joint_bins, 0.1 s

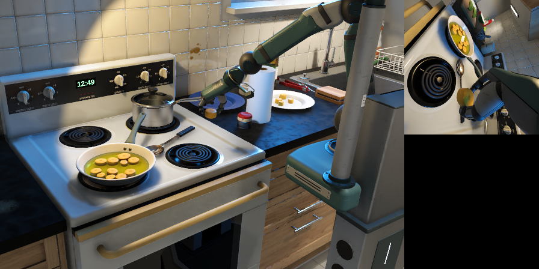R joints -36 2 129 6 -38, 450 274 165, 38 -18 -91, 41 91 -1, 24, tips 16 20 124, 15 73 125, 6 44 64. Torso joints 657. Base. Camera -722 1067 725, 76 -49 -42, -53 -85 4

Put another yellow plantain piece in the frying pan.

121 137 119 129 127 23 128 128 128 128 128 128 128 128 128 128 128 128 128
